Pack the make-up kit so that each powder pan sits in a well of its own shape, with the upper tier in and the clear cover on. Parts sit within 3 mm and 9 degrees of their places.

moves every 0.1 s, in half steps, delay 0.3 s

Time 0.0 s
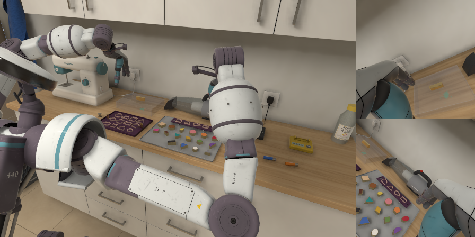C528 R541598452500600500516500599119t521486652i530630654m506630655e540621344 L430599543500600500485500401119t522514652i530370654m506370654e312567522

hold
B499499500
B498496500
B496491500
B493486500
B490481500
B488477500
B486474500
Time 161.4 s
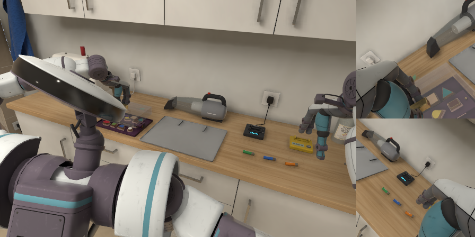C528 R611598399500600500516500599119t521486652i530630654m506630655e603622293 L433627519502600501460502408010t521457653i534427655m510427654e314590453

L500530500
L500528500
L500520500
L500512500e500500500
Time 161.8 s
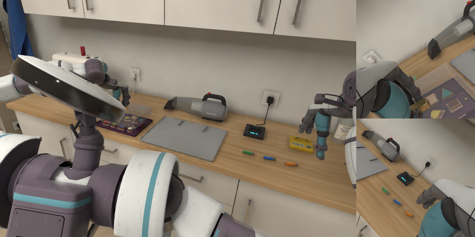C528 R611598399500600500516500599119t521486652i530630654m506630655e603622293 L433629519507600504461506408010t521457653i534427655m510427654e311593451

L498506501e499496498
L498502501
L498502501501500502500
L502502499502500503500
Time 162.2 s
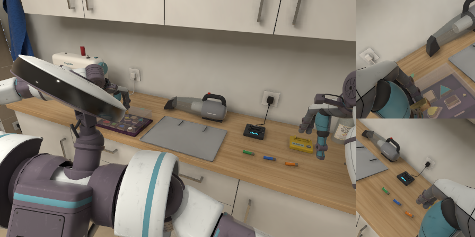C528 R611598399500600500516500599119t521486652i530630654m506630655e603622293 L433635519507600504461507408010t521457653i534427655m510427654e310595451

L503502496503500505500
L501504493
L501502493499500503500
L500502496
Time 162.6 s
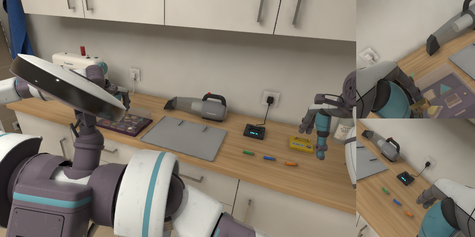C528 R611598399500600500516500599119t521486652i530630654m506630655e602622293 L433636519506600505461507408010t521457653i534427655m510427654e311594451

L500504500495500503500
L502510503493500504500
L503510505493500504500
L503506505495500503500
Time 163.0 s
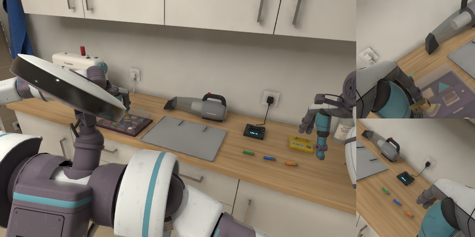C528 R611598399500600500516500599119t521486652i530630654m506630655e602622293 L433637518504600505461506408010t521457653i534427655m510427654e311594451

hold
hold
L500502500
hold
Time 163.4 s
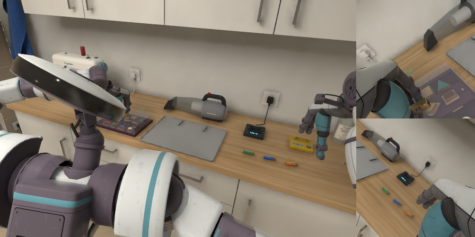C528 R611598399500600500516500599119t521486652i530630654m506630655e602622293 L433639519502600501461501408010t521457653i534427655m510427654e313594453

hold
Lt502485495i499507497m499507497
Lt500501500i500501500m500501500
L500500500i500499500m500499500
hold
Lt500500499i500499500m500499500
Lt500501500i500499500m500499500
L500494500t500504500i500495500m500495500
L500482500t500508500i500491499m500491499
L500456500t500506500i499493500m499493500
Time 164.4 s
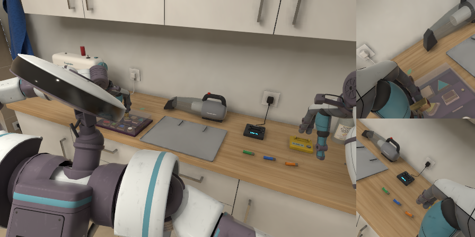C528 R611598399500600500516500599119t521486652i530630654m506630655e602622293 L433639519501600500461501408015t521460653i534425655m510425655e313594453

L501434497t500499500i499500500m499500500e503466496
L498416488t501500500i499500500m499500500
L493410472t500504500i500497500m500497500
L485414444t500509500i500491500m500492500
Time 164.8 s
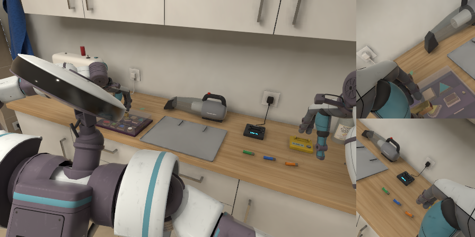C528 R611598399500600500516500599119t521486652i530630654m506630655e602622293 L433633519502600500461501408029t521466653i534417655m509417654e314593453

L479422422t500511500i501490500m500490500e477464467
L474442409499500503500t500507500i500493500
L474460405
L479482418
